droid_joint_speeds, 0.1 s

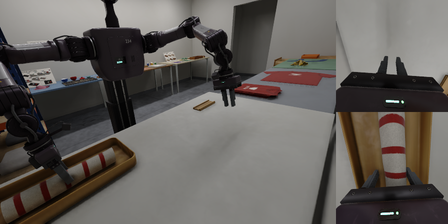R joints 102 83 -126 94 -52 10 8, 445 -448 896, 20 22 -96, 98 3 21, 76. L joints 105 26 -123 67 -60 13 44, 665 216 999, 24 0 -97, -97 0 -24, 23. Torso joints 788. Base. Camera 987 -417 1273, -71 58 -40, 66 75 -8

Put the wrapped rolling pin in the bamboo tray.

[0.35, 0.36, 0.34, 0.20, -0.72, -0.03, -0.16, 0.31, 0.01, 0.01, 0.00, 0.02, 0.00, -0.01, 0.00, 0.79, 0.000, 0.000, 0.000, 0.00]
